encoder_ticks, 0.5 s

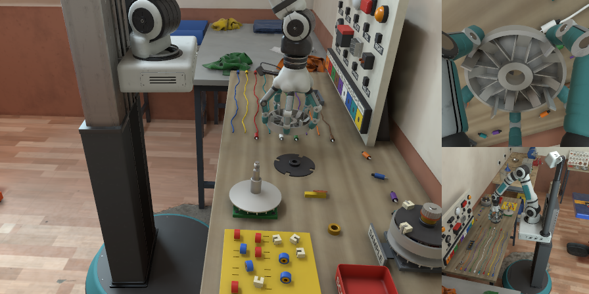R joints 23 18 128 0 34 -26, 433 -159 106, 0 0 -100, 100 4 0, 114, tips 0 -66 147, 63 -21 146, 38 52 147, -38 51 147, -61 -20 147. Torso joints 729. Base. Camera 235 -1089 565, 1 86 -51, 100 -1 0
2313,2249,3505,2053,2435,1752,114,0,-66,147,63,-21,146,38,52,147,-38,51,147,-61,-20,147,729,0,0,2048

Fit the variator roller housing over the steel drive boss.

2519,2224,3462,2047,2505,1585,99,0,-54,147,42,-14,145,26,35,146,-25,35,145,-41,-13,145,729,0,0,2048
